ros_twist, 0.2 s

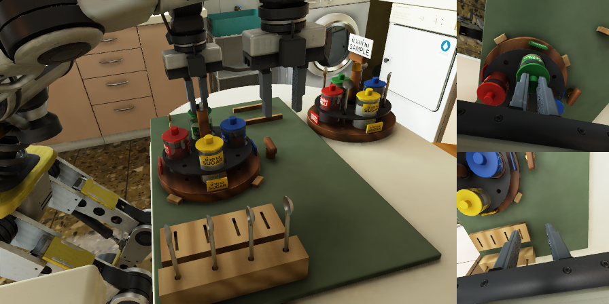R 556 -173 193, 0 0 -100, 98 18 0, 40. L 406 -16 141, 0 0 -100, 96 27 0, 14. Base. Camera 464 -627 400, -1 85 -53, 100 -5 -8

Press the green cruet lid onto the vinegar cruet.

right_twist: {linear: {x: 0.000, y: 0.000, z: 0.000}, angular: {x: 0.00, y: 0.00, z: 0.00}}
right_gripper: {position: 0.040}
left_twist: {linear: {x: -0.001, y: -0.003, z: -0.023}, angular: {x: 0.00, y: 0.00, z: 0.00}}
left_gripper: {position: 0.000}
cmd_vel: {linear: {x: 0.000, y: 0.000}, angular: {z: 0.00}}
